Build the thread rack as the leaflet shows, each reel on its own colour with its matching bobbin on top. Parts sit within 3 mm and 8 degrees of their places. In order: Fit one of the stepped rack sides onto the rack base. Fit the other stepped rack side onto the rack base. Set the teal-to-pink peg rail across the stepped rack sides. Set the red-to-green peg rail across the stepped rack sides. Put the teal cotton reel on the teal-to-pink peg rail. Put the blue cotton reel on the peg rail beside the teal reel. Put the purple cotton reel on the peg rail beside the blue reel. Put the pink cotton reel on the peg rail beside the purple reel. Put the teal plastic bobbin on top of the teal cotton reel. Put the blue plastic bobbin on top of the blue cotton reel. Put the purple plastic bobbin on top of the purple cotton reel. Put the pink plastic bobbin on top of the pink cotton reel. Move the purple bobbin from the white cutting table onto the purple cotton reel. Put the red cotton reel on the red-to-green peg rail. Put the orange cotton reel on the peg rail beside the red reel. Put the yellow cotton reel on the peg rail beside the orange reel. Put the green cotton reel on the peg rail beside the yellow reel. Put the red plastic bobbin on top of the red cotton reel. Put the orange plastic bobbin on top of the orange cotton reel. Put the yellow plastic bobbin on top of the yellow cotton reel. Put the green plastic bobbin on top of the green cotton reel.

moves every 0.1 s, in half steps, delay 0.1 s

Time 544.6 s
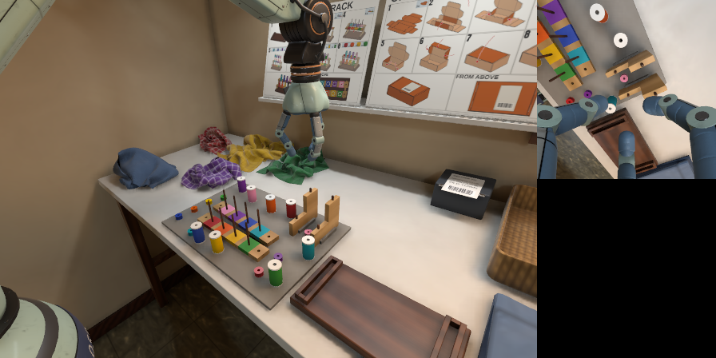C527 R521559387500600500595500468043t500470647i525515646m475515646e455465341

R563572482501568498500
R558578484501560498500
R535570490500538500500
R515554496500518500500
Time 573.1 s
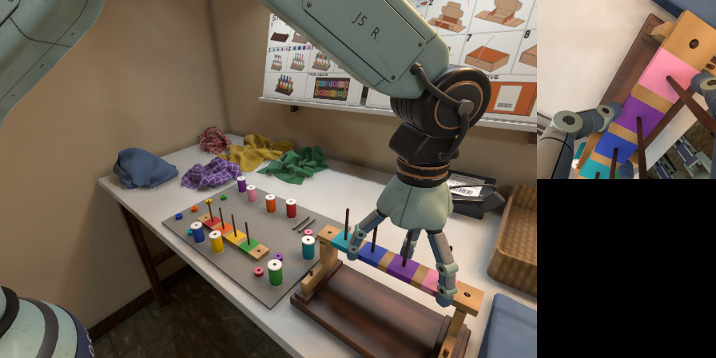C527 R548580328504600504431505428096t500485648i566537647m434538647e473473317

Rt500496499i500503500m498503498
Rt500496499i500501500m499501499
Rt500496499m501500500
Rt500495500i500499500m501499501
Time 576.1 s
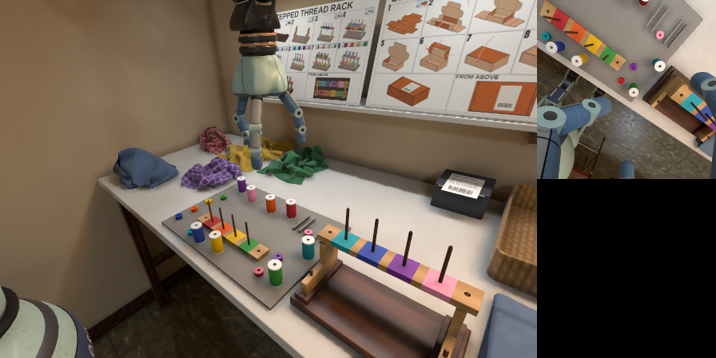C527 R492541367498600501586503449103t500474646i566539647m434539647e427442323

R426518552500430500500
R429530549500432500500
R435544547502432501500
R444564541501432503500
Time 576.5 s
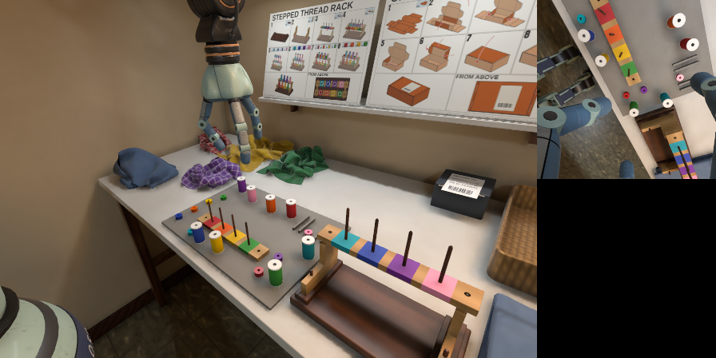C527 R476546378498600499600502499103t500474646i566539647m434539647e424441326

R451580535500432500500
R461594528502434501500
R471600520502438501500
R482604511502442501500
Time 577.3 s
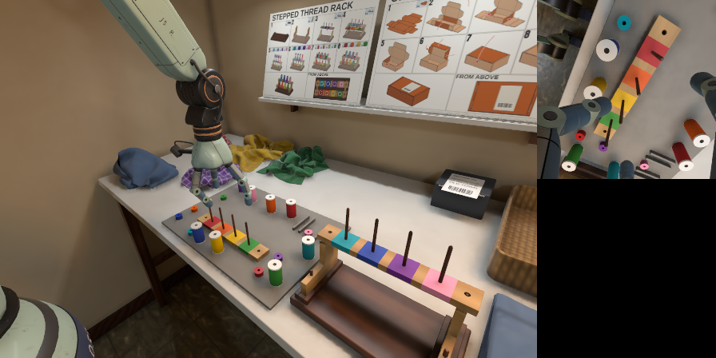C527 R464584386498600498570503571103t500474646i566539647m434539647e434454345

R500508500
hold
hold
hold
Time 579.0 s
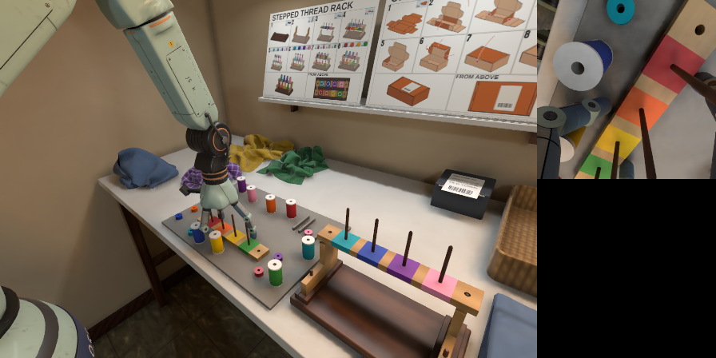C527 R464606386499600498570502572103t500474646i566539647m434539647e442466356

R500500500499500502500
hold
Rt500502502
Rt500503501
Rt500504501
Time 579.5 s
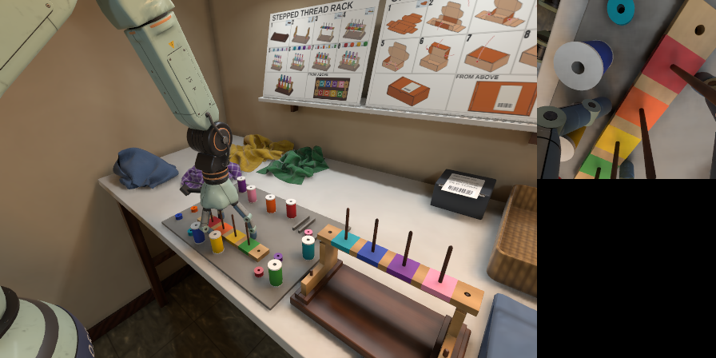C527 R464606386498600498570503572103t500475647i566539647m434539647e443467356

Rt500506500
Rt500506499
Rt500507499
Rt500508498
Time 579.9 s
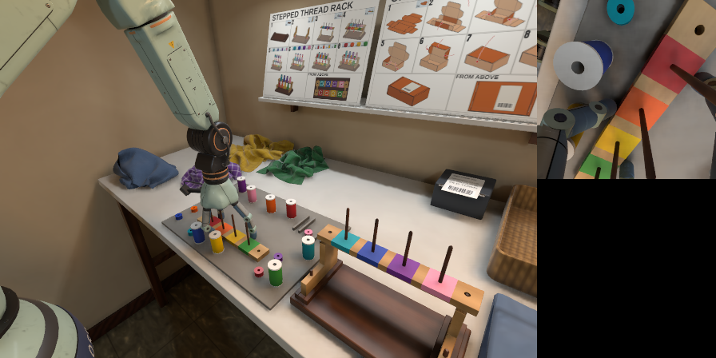C527 R464606386498600498570503572098t500481647i566539647m434539647e443466356

Rt500508498
Rt500508498
Rt500507498i500498501m500498500
Ri500496501m500497500
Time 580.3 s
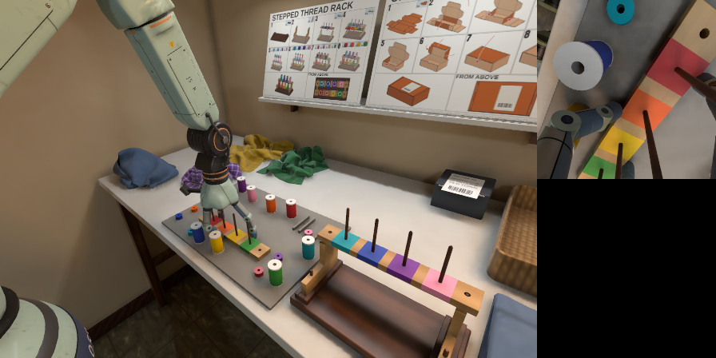C527 R464606386498600498570503572096t500487647i566540646m434540647e443467356

Ri499494501m500495500
Ri499493501m500493501
Ri499493501
Ri499493501m501493501
R500488500
R501466498
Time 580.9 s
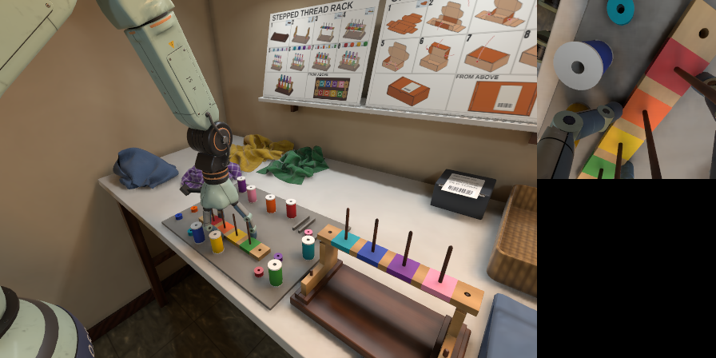C527 R464606386498600498570503572095t500486647i566538647m434538647e442466355

R506448492
R514436478
R528438458
R541448437
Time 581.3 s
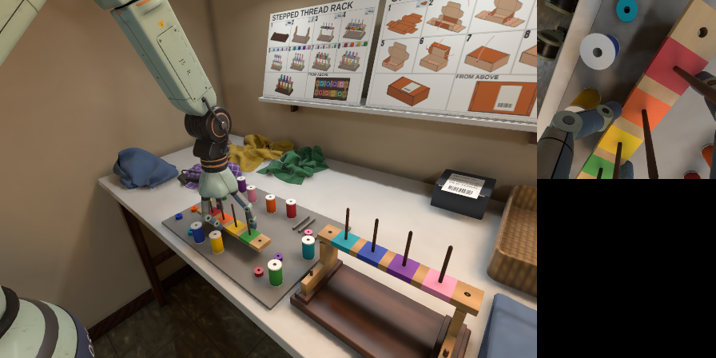C527 R467595383499600498570502572095t500486648i567537647m434538646e439457347

R552460425
R555470417
R557480414
R559486413
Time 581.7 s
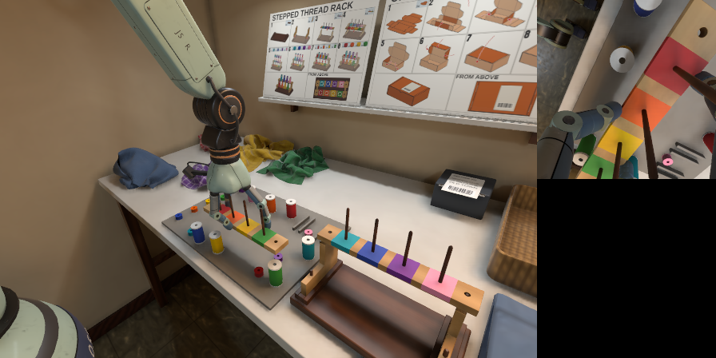C527 R478587367498600498570502572095t500486648i567537647m434538646e441452336

R561490413
R562492416
R563492419
R566494422
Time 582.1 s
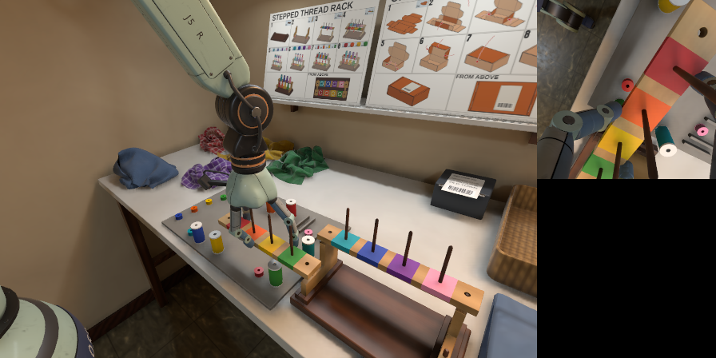C527 R491584348498600498570503572095t500486648i566537647m434538646e446452327

R569498424
R575500426
R581502431
R584504441
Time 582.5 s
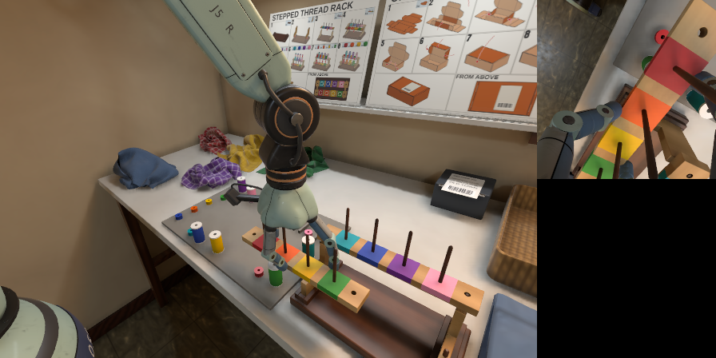C527 R507584331498600498570503572095t500486648i566537647m434538646e455456321

R583508447
R579512452
R565514463
R540518479
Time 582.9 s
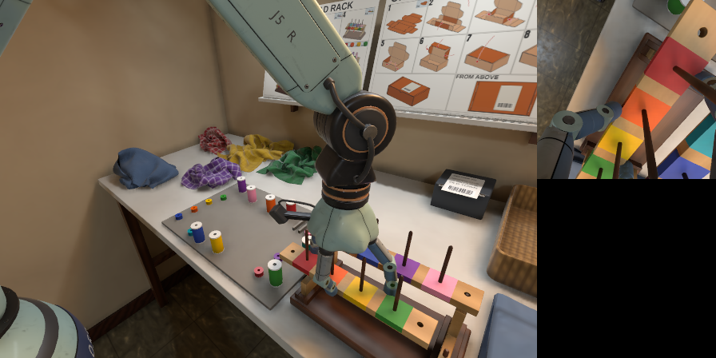C527 R525586320498600498570503572095t500486648i566537647m434537646e465464316

R518516490
hold
hold
R500498500501498498500
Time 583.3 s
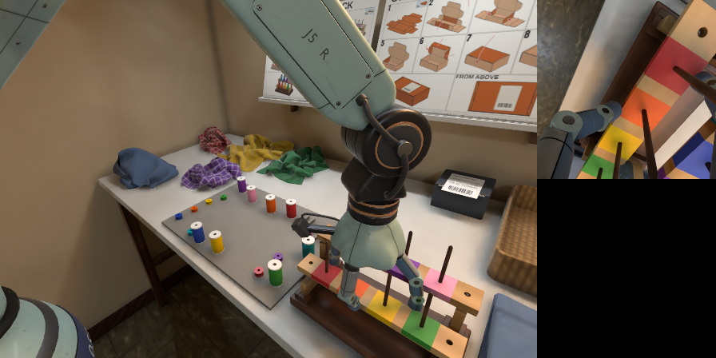C527 R529588318498600497570503572095t500486648i566537647m434537646e467466316

hold
hold
hold
R502502501497502503500
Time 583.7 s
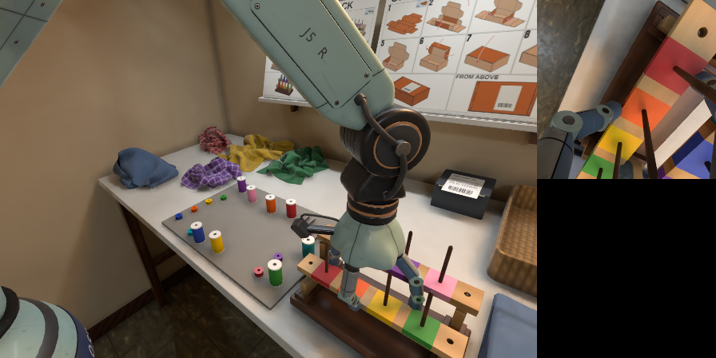C527 R529588318499600498569502572095t500486648i566537647m434537646e467466316

R502504501496502505500
R502508501496500505500
R500508500
R500508500
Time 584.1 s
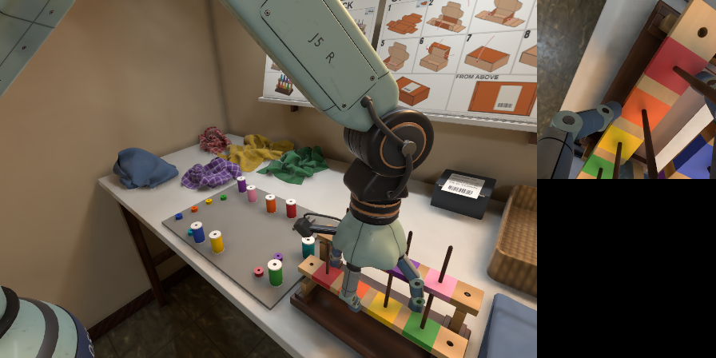C527 R529590318496600495570506572095t500486648i566537647m434537646e469468317

R500510500
R500510500
R500510500
R500510500
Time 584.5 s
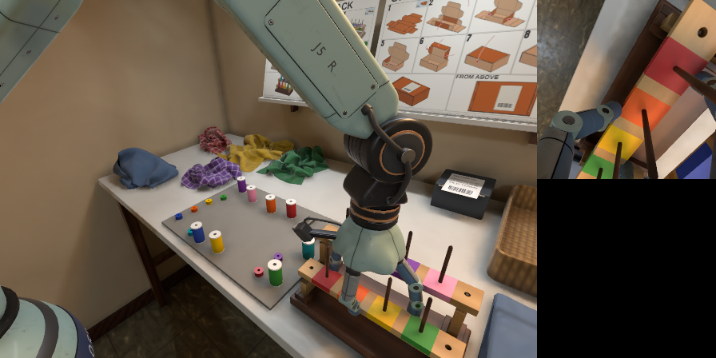C527 R529591318496600495570506572095t500486648i566537647m434537646e469469317

R500508500
R500504500
hold
hold
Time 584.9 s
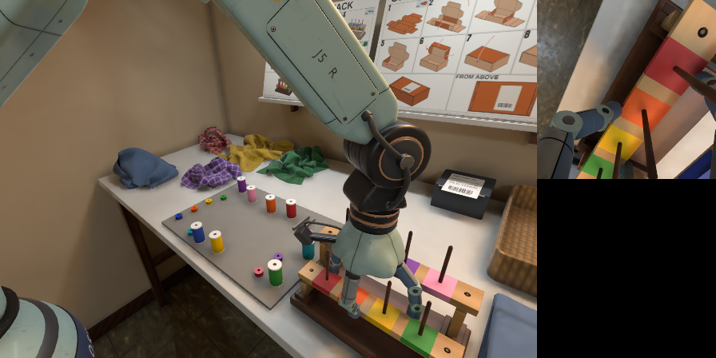C527 R529593318496600495569506572095t500486648i566537647m434538646e470469317

Rt500496499i499502500m500501500
hold
Rt500496499i499503500m501502501
Rt500496499i500501500m502501501
Rt500496499i500499500m500500501
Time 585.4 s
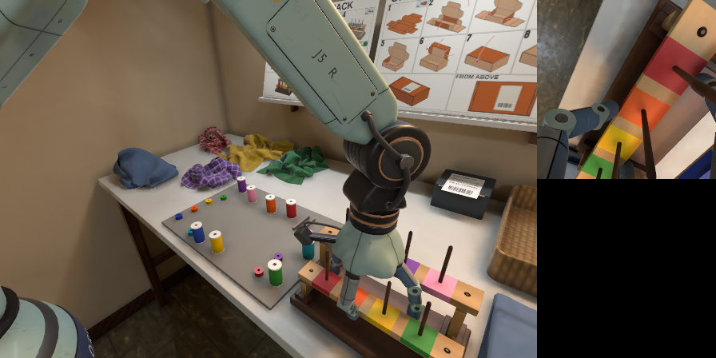C527 R529593318496600495569506572099t500481647i566540647m434539647e470469317

Rt500495500m500499500
Rt500493501i500499500
hold
Rt500497500
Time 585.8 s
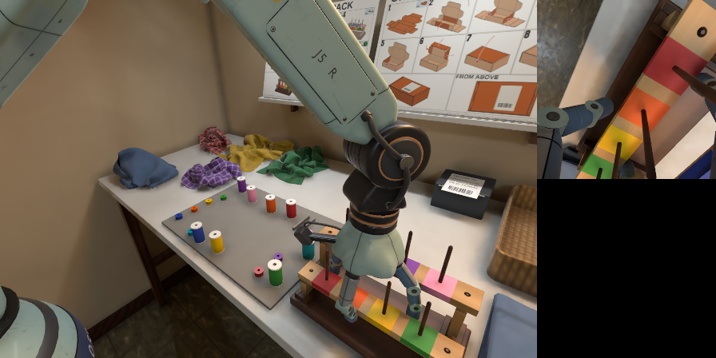C527 R529593318496600495569506572103t500474647i566539647m435539647e470469317

hold
hold
R501496503t500497500i490494500m509494500
R503490503
R501472503i491494500m509494500
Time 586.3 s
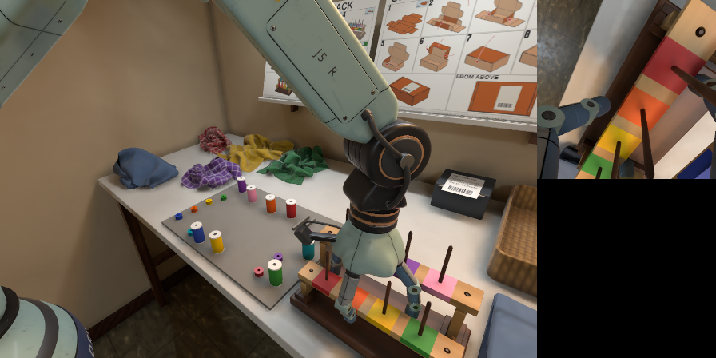C527 R529592319496600495569506572095t500471647i559535647m441535647e470469317

R497454503i505502500m509494500
R483438512m509494500
R467428525m509494500
R456420539503500499500m509494500
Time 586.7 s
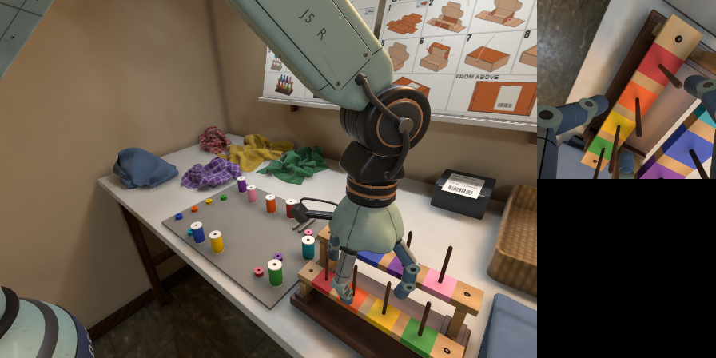C527 R526579322497600495570506572090t500470647i563536647m451528647e462461317

R454418547m510495500
R462420560m510495500
R470424572500500500500m510494500
R479430581503500499500m510494500
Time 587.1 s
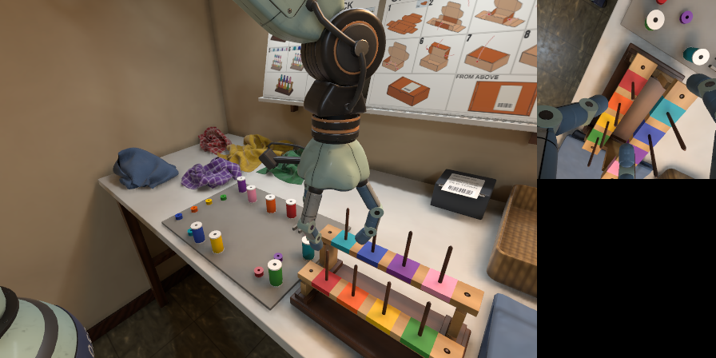C527 R517562334498600496570504572082t500470647i563537647m462522647e449451320

R486436584m511494500
R490446581503500499500t500501500i499499500m501499499
R493462578t500505498i493496501m504498498
R496494566t500501500i497498500m505497500
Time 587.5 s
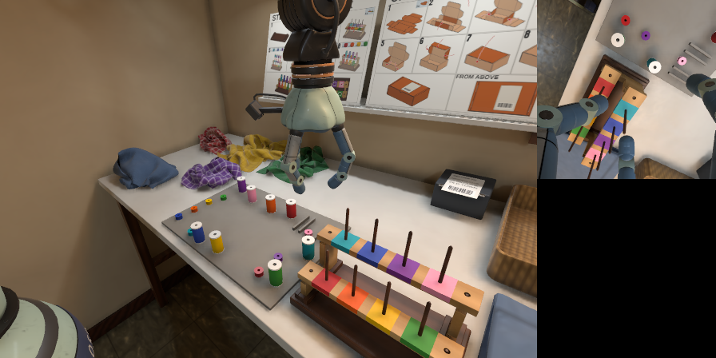C527 R514550352499600497570502572074t500472646i562536647m469518646e443449324

R499526556503500499500t500499500i491495499m504498500
R500560544i492495499m503498501
R501586531i491495499m502499500
R504602520503500499500i490494500
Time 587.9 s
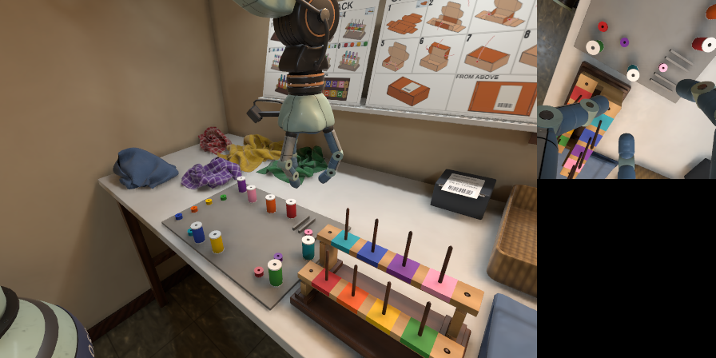C527 R514562362499600498570502572064t500471646i552530646m473516647e448454330

R504606511i489494500
R503606503503500497500i489494500
R503602499i490494500
R503582497i490494500
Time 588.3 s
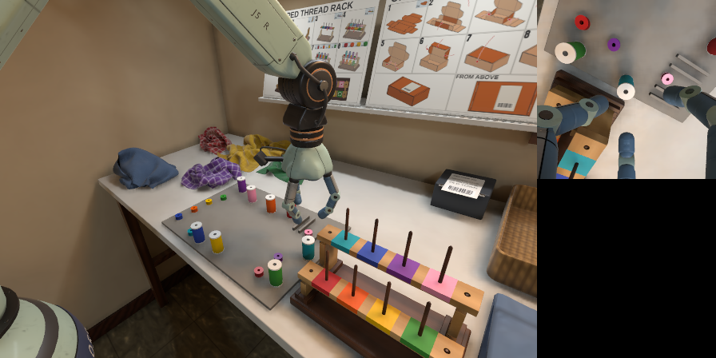C527 R515585363500600500570500572054t500471646i540523646m474515647e457464335

R503556497i490494500
R501530498i490494500
Rt500501500i499499500m502499500
Rt500505499i497498499m507496498
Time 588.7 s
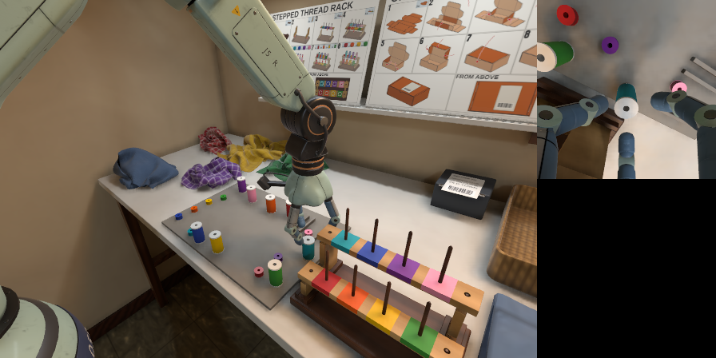C527 R515592363501600500570500572046t500471646i530517647m474515647e461468337

Rt500501500i499500500m501499500
Rt500503499i493496499m504498499
Rt500497501i496498501m497502501
R500508500t500503501m503498501
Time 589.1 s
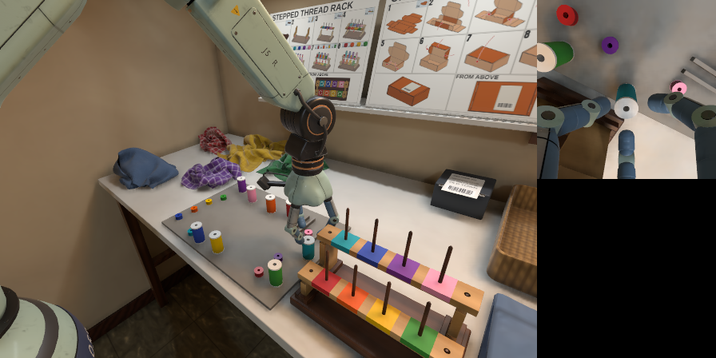C527 R515592363501600500570499572039t500473646i526515646m478513646e461468337

R500524500t500503501i497498501
R502534501t500505500i495497500
R502528501t500506500m505497500
R500518500t500505500i495497500m505497500
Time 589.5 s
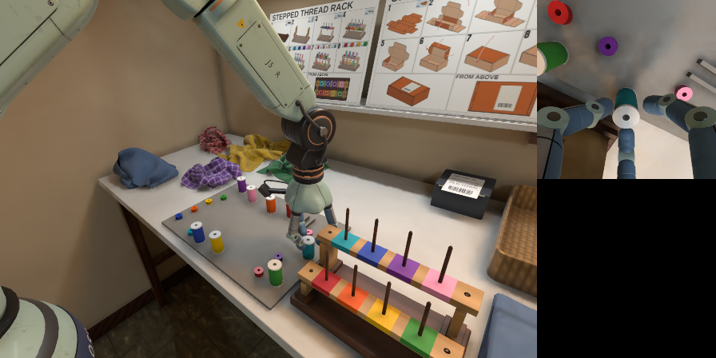C527 R516598363501600500570500572031t500478647i522513647m481511647e463471338

Rt500505500i495497500m505497500
Rt500505500i495497500m505497500
Rt500501499i498499499m502499499
R499488502t500504498i494497497m506497497
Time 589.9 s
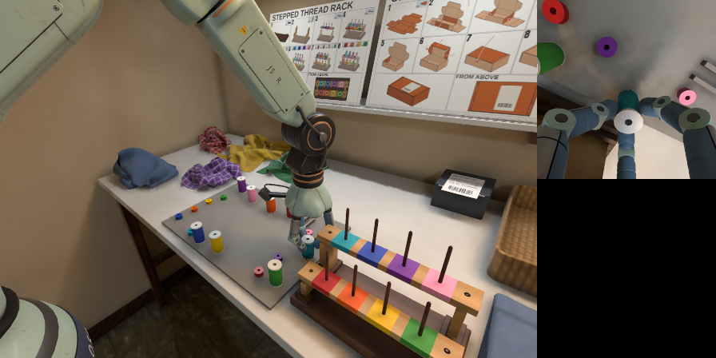C527 R515599363501600500570499572024t500481647i520511648m484509648e463471338

R496468505t500507496i490494495m510494494
R496442505t500509496i488493494m512493493
R495418502m511494494
R501404494
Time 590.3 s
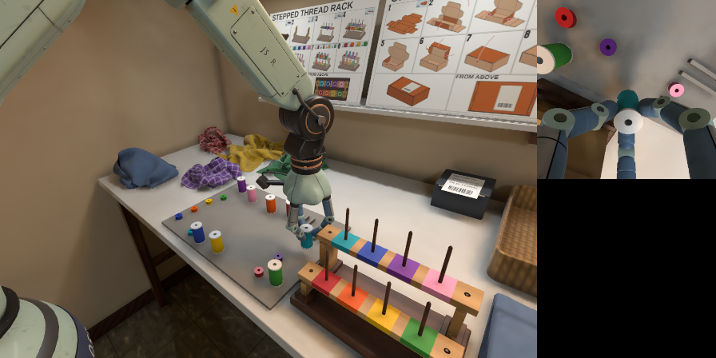C527 R515587364501600500570499572022t500482646i519511646m485508646e458465336

R509398484
R519404473
R527408464
R533412456
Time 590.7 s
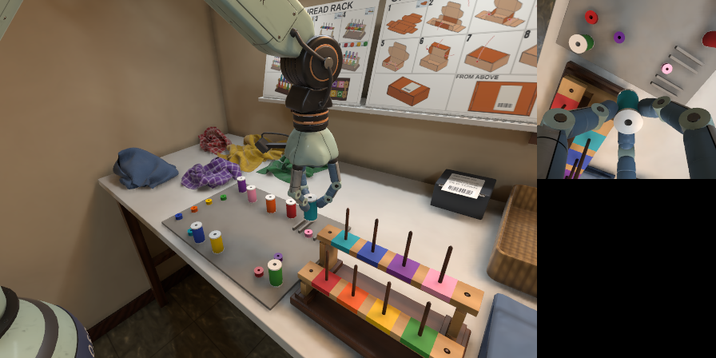C527 R518566358501600500570499572022t500482646i519511646m485508646e451456329

R538420449
R538436445
R542452442
R532478453
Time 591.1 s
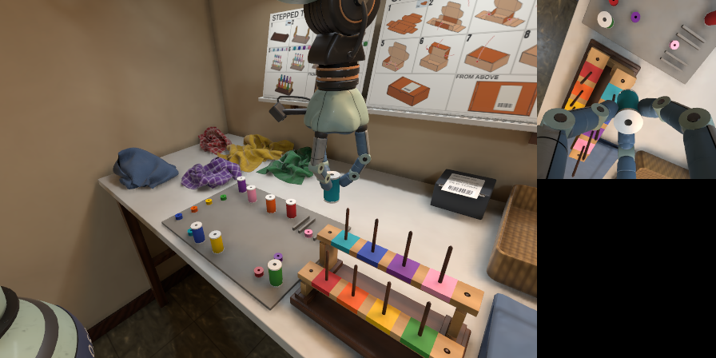C527 R526551347501600500570499572022t500482646i519511646m485508646e451453323

R520500470
R511508485
R504506495
hold
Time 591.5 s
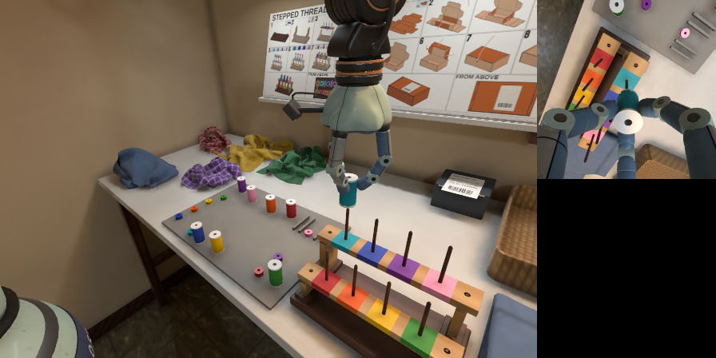C527 R530552342501600500570500572022t500482646i519511646m485508646e453454322

hold
hold
R500504500
R501510498499498502500
R501514498
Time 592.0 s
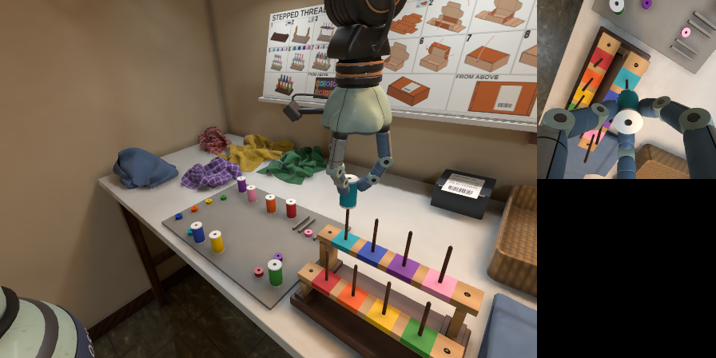C527 R529552342501600500570500572022t500482646i519511646m485508646e453454322

R501516498501500503500
R500526500
R500536500
R500544500
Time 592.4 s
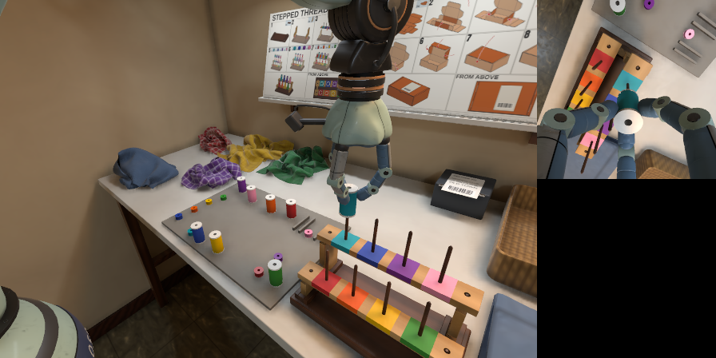C527 R530558342499600500569501572022t500482646i519511646m485508646e456457322

R500546500t500509496i489493495m509494495
R500544500
R500540500
R500532500
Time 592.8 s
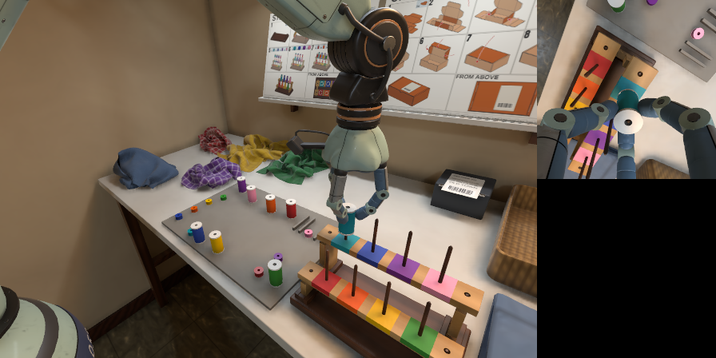C527 R530568342499600500569501572022t500482646i519511646m485508646e459460323

R500520500
hold
hold
R500500500
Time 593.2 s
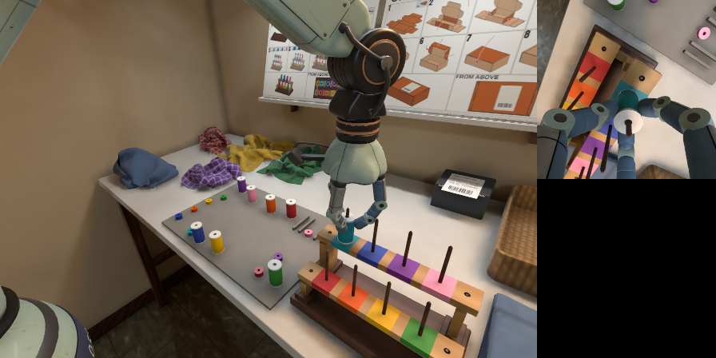C527 R530571342499600500569501572022t500482646i519511646m485508646e460461324

hold
Rt500507497i492494496m507496497
R500500500500502500500t500502499i497498499m502498499
Rt500499500i501501500m499501500
R499498502t500497500i503502500m497502500
R498492504t500495500i504503500m496503500
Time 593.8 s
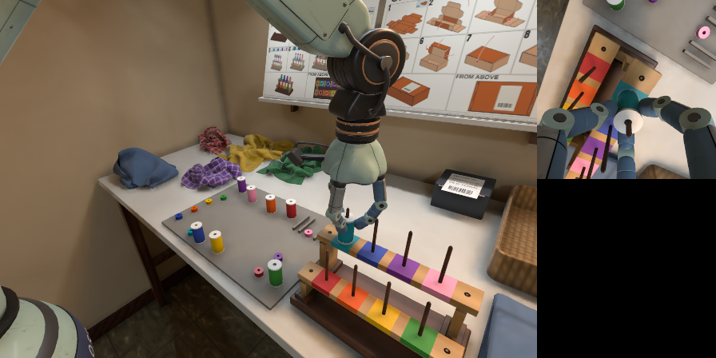C527 R530571342499600500570501571025t500480646i520511647m484509647e460461324

R498474504t500489500i508505500m490506500
R497456503t500492500i505503500m492505500
R483448508i502501500
R466454517
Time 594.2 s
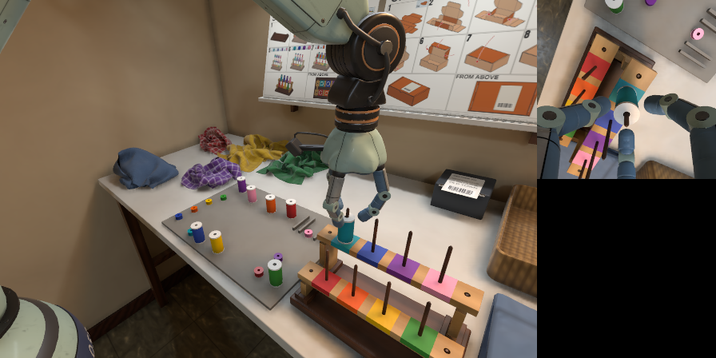C527 R529564343499600500570500571042t500471646i526515647m476514646e456457323

R440466532
R417482544
R405496549
R403506549500500500500
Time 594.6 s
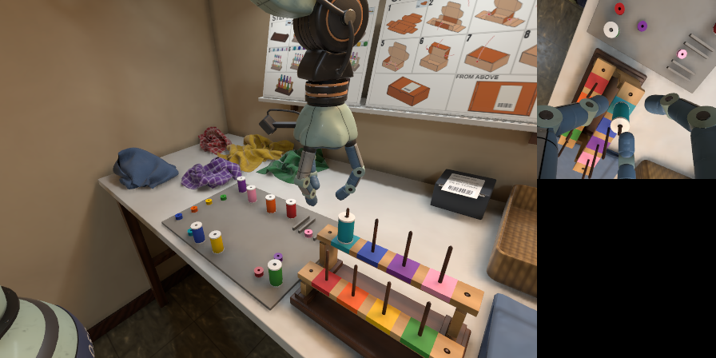C527 R514558350500600500570500571043t500471646i525515647m474515646e444449324

R403514549
R403522550500500500500
R405526549
R408532548
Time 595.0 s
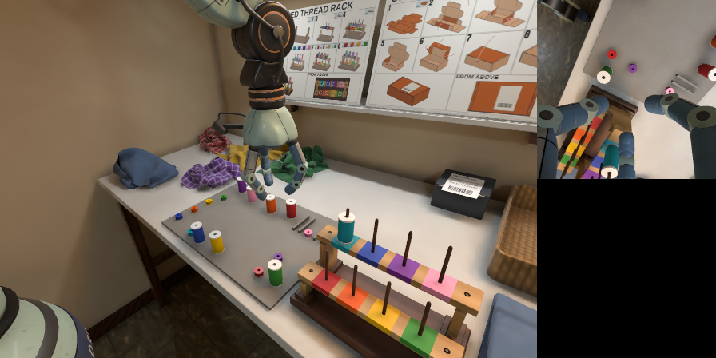C527 R493562361501600500570500571043t500471646i525515647m474515646e434445326

R409536547
R409542547
R412544544
R412550544500498500500
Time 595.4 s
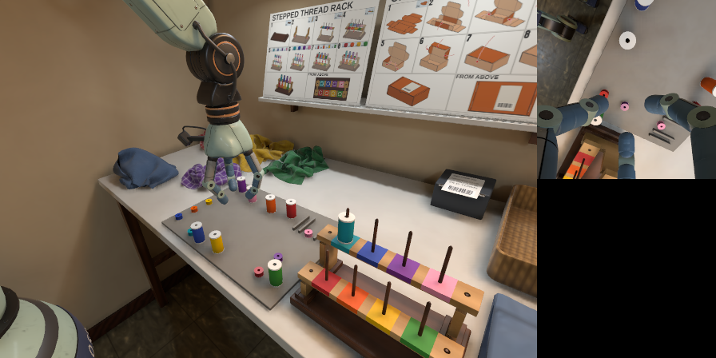C527 R473570371501600500570500571043t500471646i525515647m474515646e429445331

R417554544
R419554543
R426556537502500501500
R437558533
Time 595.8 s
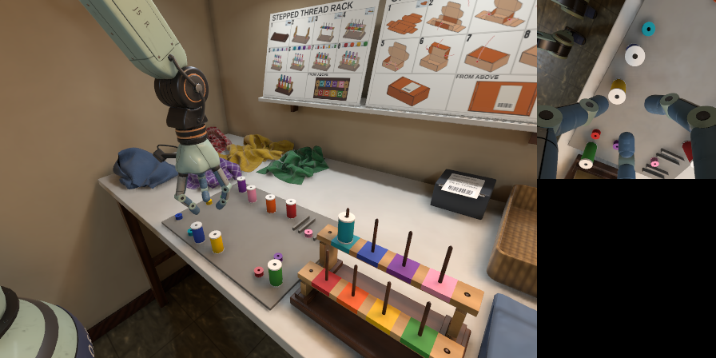C527 R455582380501600500569499572043t500471646i525515647m474515646e428448340

R461554519
R483544508
R497526501
R500508500
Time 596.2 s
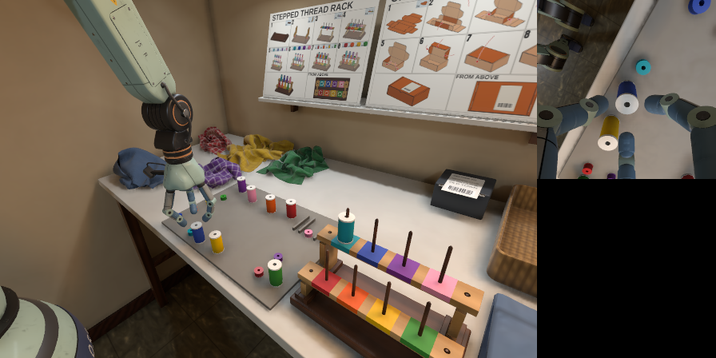C527 R448592384501600500569499572043t500471646i525515647m474515646e429453348

hold
hold
R500500500
hold
R500508500t500505500i496497500m504498500
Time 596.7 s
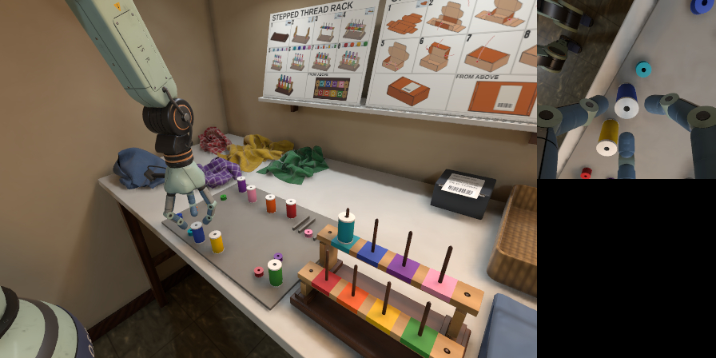C527 R448593384501600501569499572043t500471646i525515647m474515646e429453348

R500524500
R502532501i496497500m504498500
R502528501t500505500i495498500m504497500
R500518500i495498500m504497500
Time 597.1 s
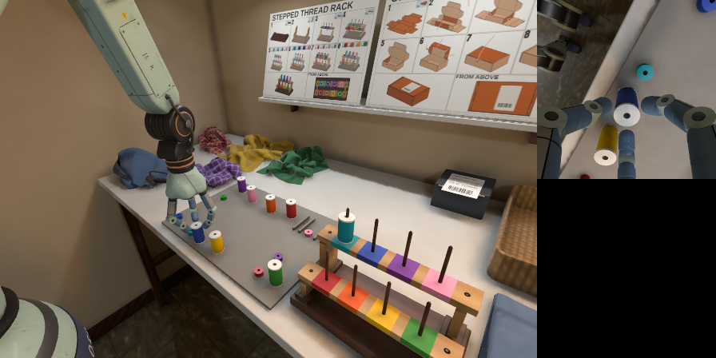C527 R448597384500600500569499572034t500476646i522512647m478513646e432457351

Rt500504500i495498500m504497500
Rt500505500i496497500m504498500
R500500500i496497500m504498500
R503488499t500501500i497498499m502499499
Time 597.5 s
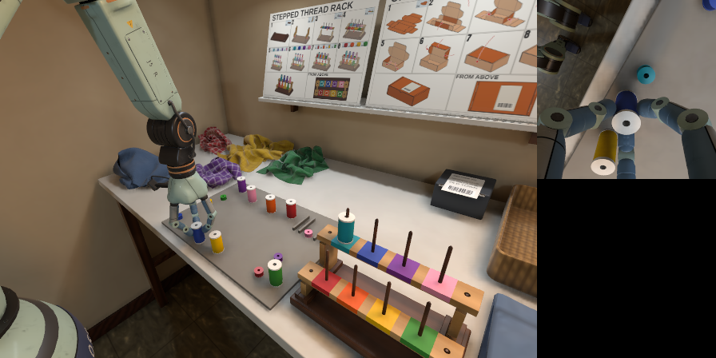C527 R448599384500600501569499572025t500480647i517510647m482510647e432457352

R503466497t500504498i493496496m506496497
R515444491t500507496i489494494m510494494
R535428481t500509496i489494494m511494495
R553422471t500508496
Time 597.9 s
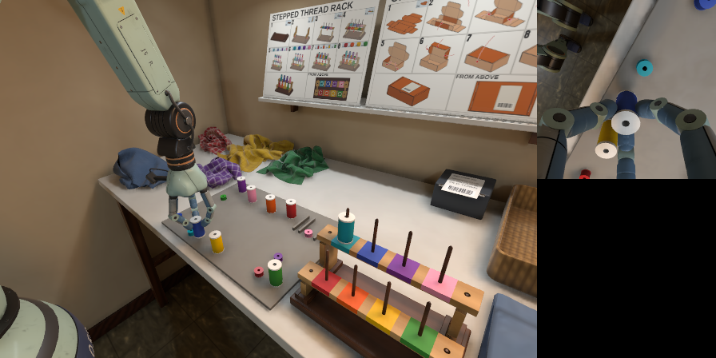C527 R450590382501600501569499572023t500481646i516509646m482509646e429451344

R564422465
R569432463
R573434460
R576436458
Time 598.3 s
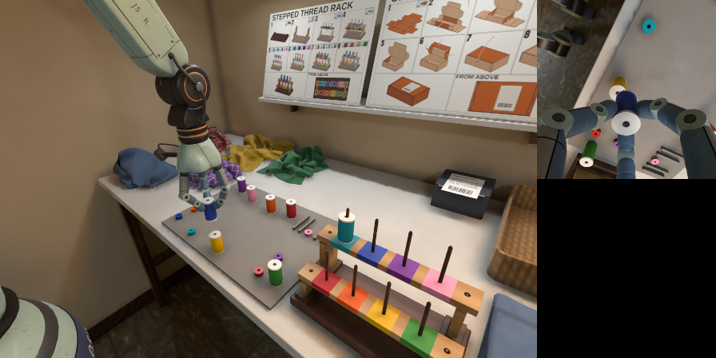C527 R465574375500600501569499572022t500481646i516510646m482510646e428444331

R577440456
R579444457
R581450457
R584454455
